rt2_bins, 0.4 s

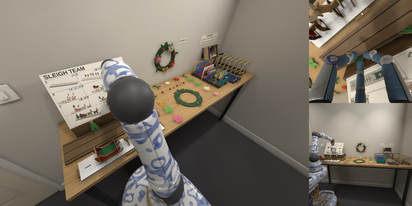R 484 -37 146, -3 -1 -100, 92 38 -3, 16, tips 0 -16 147, 14 8 147, -14 8 146. Base. Head -38 42. Camera 6 100 613, 59 -46 -67, -61 -79 0

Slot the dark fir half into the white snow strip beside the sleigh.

0 165 94 115 130 125 57 226 128 128 128 128 128 128 128 128 128 128 128 128 128 128
